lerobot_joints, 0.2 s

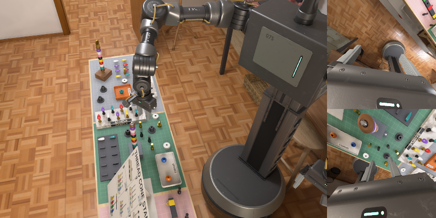R joints 100 33 -119 87 -67 9 -50, 571 -304 194, 0 -1 -100, 24 -97 1, 37. L joints -39 135 41 107 -72 30 142, 484 402 403, 0 0 -100, 0 -100 0, 110. Torso joints 837. Camera 1032 405 1160, -42 -52 -74, -78 63 0
{"right_j1.pos": 99.7, "right_j2.pos": 32.8, "right_j3.pos": -118.6, "right_j4.pos": 87.4, "right_j5.pos": -67.3, "right_j6.pos": 9.0, "right_j7.pos": -49.5, "right_grip.pos": 33, "left_j1.pos": -39.2, "left_j2.pos": 135.4, "left_j3.pos": 40.8, "left_j4.pos": 106.6, "left_j5.pos": -71.5, "left_j6.pos": 29.5, "left_j7.pos": 141.5, "left_grip.pos": 100, "t1.pos": 837.0}

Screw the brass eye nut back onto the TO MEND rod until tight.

{"right_j1.pos": 95.2, "right_j2.pos": 37.1, "right_j3.pos": -118.9, "right_j4.pos": 94.6, "right_j5.pos": -64.4, "right_j6.pos": 2.1, "right_j7.pos": -45.5, "right_grip.pos": 33, "left_j1.pos": -39.2, "left_j2.pos": 135.4, "left_j3.pos": 40.8, "left_j4.pos": 106.6, "left_j5.pos": -71.5, "left_j6.pos": 29.5, "left_j7.pos": 141.6, "left_grip.pos": 100, "t1.pos": 837.0}
